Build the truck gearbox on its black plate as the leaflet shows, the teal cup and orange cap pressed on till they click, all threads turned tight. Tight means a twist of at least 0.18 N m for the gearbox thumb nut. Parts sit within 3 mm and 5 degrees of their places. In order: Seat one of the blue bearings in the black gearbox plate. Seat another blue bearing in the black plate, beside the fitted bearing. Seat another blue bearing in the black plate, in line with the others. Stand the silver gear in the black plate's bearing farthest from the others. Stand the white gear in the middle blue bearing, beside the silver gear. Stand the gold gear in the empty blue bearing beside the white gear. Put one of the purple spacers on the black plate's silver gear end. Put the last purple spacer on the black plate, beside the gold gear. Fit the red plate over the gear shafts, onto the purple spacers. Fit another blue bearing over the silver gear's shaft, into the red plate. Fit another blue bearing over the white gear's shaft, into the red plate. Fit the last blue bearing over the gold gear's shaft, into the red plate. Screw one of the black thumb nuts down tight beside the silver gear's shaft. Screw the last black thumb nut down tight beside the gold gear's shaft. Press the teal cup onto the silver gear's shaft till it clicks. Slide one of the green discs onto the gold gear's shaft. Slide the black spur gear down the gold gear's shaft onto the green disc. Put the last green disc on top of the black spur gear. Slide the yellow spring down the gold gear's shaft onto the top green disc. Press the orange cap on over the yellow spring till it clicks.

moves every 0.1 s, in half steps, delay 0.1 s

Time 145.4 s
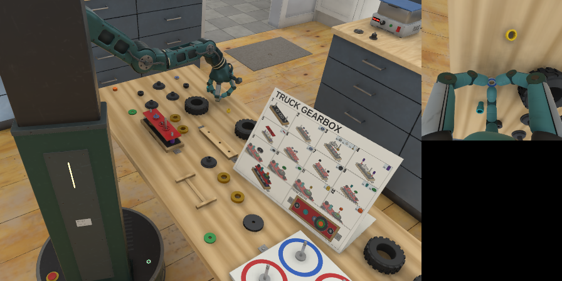C539 R520706570501600501404501471016t500484637i514508637m486508637e447647529

R453454447498512500500t500507495i490494492m510494492
R440458431498516502500
R432462422500518502500t500508495i488493492m512493492
R427470417500520502500
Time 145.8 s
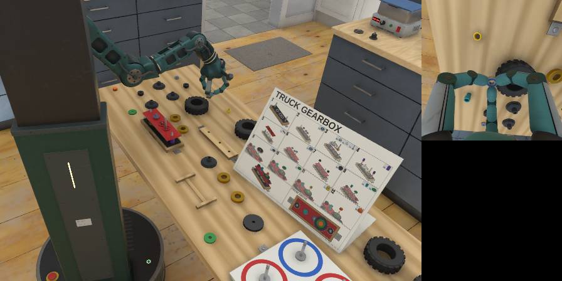C539 R510698559501600501402501479016t500484636i514508637m486508637e440655523

R425476415498520500500t500509494i487492490m513492490
R425480413498522502500
R425484413498524502500t500510493i486492488m514492488
R425488413498526502500
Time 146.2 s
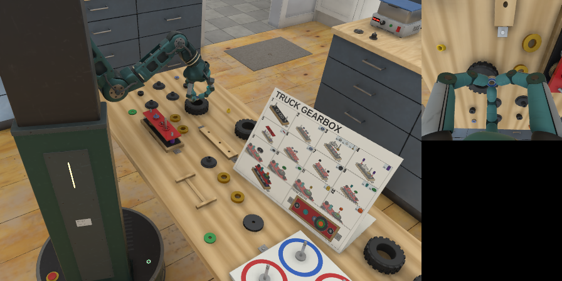C539 R493692540501600501400501496016t500484637i514508637m486508637e424666511

R425492413498526502500t500511492i485491487m515491487
R423496413498528502500
R425500413498530500500t500512492i483490486m517490486
R430504420498528500500
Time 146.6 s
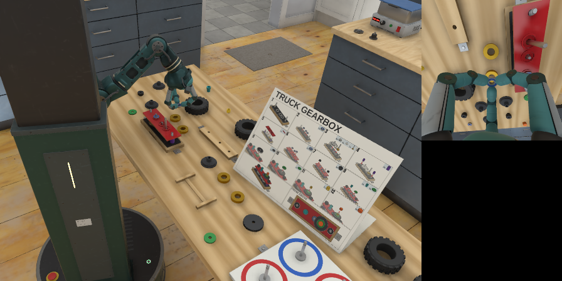C539 R479691525501600501401501513016t500484637i514508637m486508637e414669504

R440504431498526502500t500513491i482489485m518490485
R458502452498520502500
R477502471498512500500t500514490i481489484m519489484
R489502486498506500500i480488483m520489483
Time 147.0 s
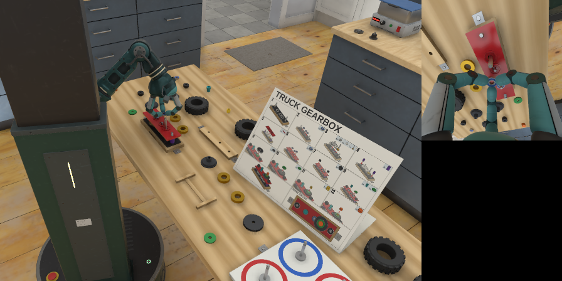C539 R468691512501600500404501529016t500484637i514508637m486508637e401671497

hold
Rt500515488i479488481m521488481
R500500500
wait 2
R500510500
R500518500
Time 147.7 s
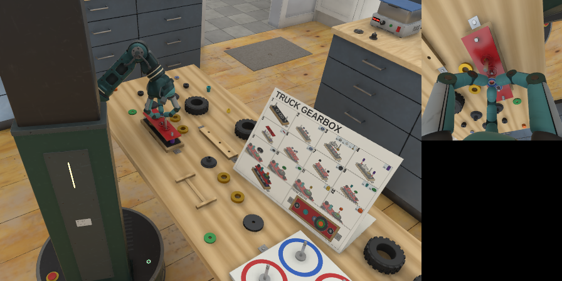C539 R468692511501600500405501531016t500484637i514508637m486508637e399671497

R500524500
R500522500
R500518500
R500514500
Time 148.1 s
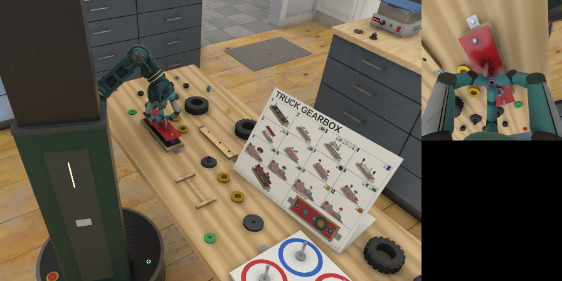C539 R468696511500600500405500531016t500484637i514508637m486508637e397671496

R500510500
R500508500
R500508500
R500508500
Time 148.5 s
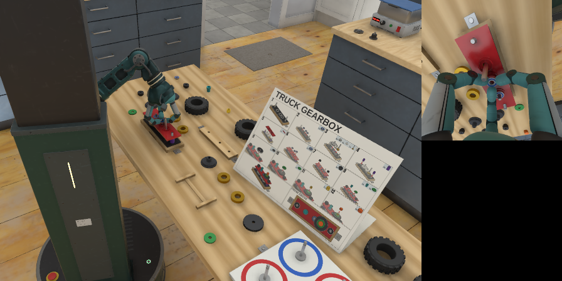C539 R468698511500600500405500531016t500484637i514508637m486508637e396671495

R498508500
R498508500
hold
hold
